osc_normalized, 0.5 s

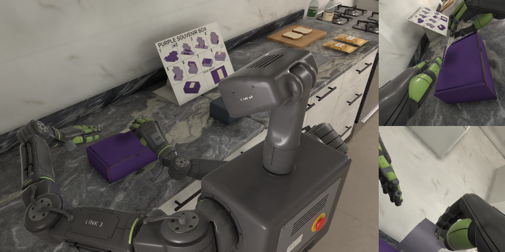R 617 -23 1055, 96 3 -26, 26 7 96, 0, tips 15 44 123, 19 53 125, 4 53 125, -12 49 120, -28 50 110. L 647 164 1026, 9 -18 -98, -42 89 -20, 30, tips 56 -104 74, 27 -143 97, 4 -153 102, -18 -145 97, -40 -123 85. Base. Camera -262 482 1759, 62 -54 -57, -65 -76 0

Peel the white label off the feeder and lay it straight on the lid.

[-0.039, 0.000, -0.136, 0.012, -0.004, -0.029, 1.00, -0.010, -0.007, 0.001, 0.000, 0.000, 0.000, 0.000, 0.008, 0.005, 0.000, 0.000, 0.000, 0.000, 0.000, 0.000, -0.034, -0.384, -0.184, 0.000, 0.000, 0.000, 0.38, 0.000, 0.000, 0.000, 0.000, 0.000, 0.000, 0.000, 0.000, 0.000, 0.000, 0.000, 0.000, 0.000, 0.000, 0.000, 0.000, 0.000, 0.000]
